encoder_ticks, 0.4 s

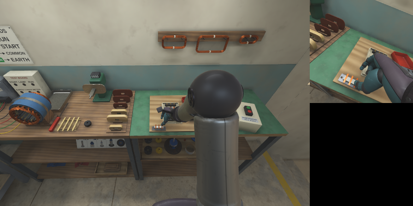R joints -15 33 -9 112 -74 -18 92, 561 144 75, -2 34 -94, 100 7 1, 21, tips 15 22 124, 15 72 125, 7 43 74, -10 40 66, -21 39 60. Torso joints 660. Camera 24 159 730, 72 4 -69, 6 -100 0
1874,2427,1940,3317,1207,1841,3090,21,15,22,124,15,72,125,7,43,74,-10,40,66,-21,39,60,660

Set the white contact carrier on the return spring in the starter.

1836,2423,1923,3355,1314,1841,2998,21,15,22,124,15,72,125,7,43,74,-10,40,66,-21,39,59,660
